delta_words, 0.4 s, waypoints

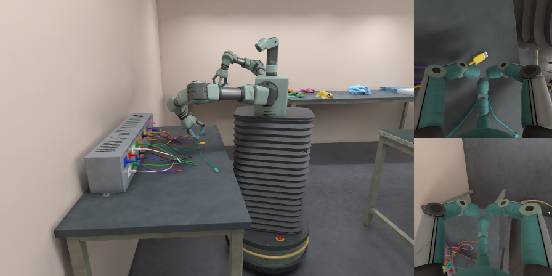R 77 219 1997, -31 93 21, 77 38 -52, 13, tips 0 -14 132, 12 7 132, -13 8 133. L -52 438 1425, 51 84 17, 80 -54 26, 13, tips 0 15 133, 13 -7 132, -12 -7 133. Base. Camera 487, 0 30 95, 100 2 0

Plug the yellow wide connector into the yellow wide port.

R right 0 close 1t500500500i500500500m500500500 L right 5 down 39 away 12 cw 11 open 1t500500500i500500500m500500500 B500500500
